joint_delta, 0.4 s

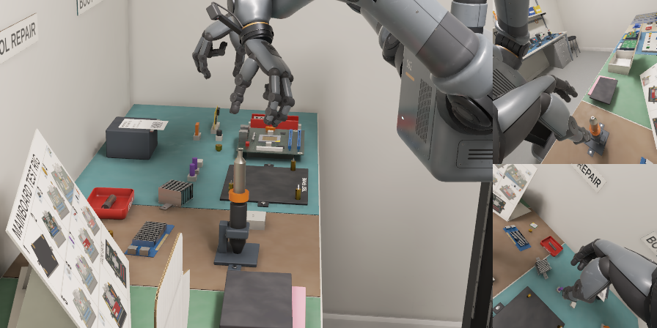R joints 35 103 -14 117 -87 70 -147, 485 -265 281, -1 0 -100, 100 5 -1, 48, tips 17 15 124, 26 79 124, 6 79 124, -13 40 66. L joints 130 34 -99 102 135 -111 -141, 445 45 279, 29 24 -93, 67 -74 1, 73, tips 17 -2 124, 28 -92 125, 6 -91 124, -13 -40 66. Torso joints 594. Base. Camera 601 1472 696, -9 -94 -34, -100 9 3

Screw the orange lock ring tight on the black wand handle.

done
